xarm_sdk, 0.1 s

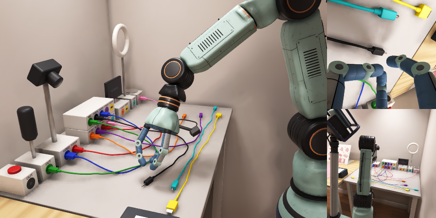R 397 228 51, 15 52 -84, 24 81 54, 11, tips 0 -5 133, 16 9 147, -15 9 147. Base. Camera 149 843 446, 30 -89 -35, -95 -32 -2
arm.set_servo_cartesian([396.9, 228.3, 51.4, 147.2, -0.3, 163.7])
arm.set_gripper_position(68)
arm.move_thumb(0.0, -5.4, 132.7)
arm.move_index(15.5, 9.0, 146.8)
arm.move_middle(-15.3, 9.0, 146.8)
base.move(0.0, 0.0, 0.0)

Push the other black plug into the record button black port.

arm.set_servo_cartesian([395.6, 229.0, 44.4, 147.2, -0.3, 163.7])
arm.set_gripper_position(66)
arm.move_thumb(0.0, -5.2, 132.8)
arm.move_index(15.3, 9.0, 146.9)
arm.move_middle(-15.9, 9.1, 147.2)
